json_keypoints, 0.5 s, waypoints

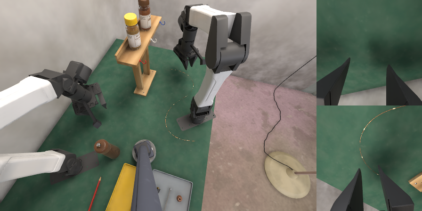R 308 -368 101, 2 -3 -100, -20 98 -3, 35. L 247 140 74, 26 -6 -96, -4 100 -7, 75. Camera -101 -24 626, 43 -17 -89, -38 -93 0
{"right": {"points": [306.2, -364.3, 221.4, 313.7, -394.7, 102.3, 302.7, -340.8, 100.6]}, "left": {"points": [216.2, 146.7, 189.9, 245.5, 187.3, 70.9, 249.2, 92.6, 77.5]}}

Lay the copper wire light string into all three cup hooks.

{"right": {"points": [340.7, -364.1, 197.8, 359.1, -390.2, 78.9, 333.1, -341.8, 77.0]}, "left": {"points": [132.4, -8.3, 162.0, 145.7, 41.5, 43.6, 150.6, -53.4, 42.4]}}
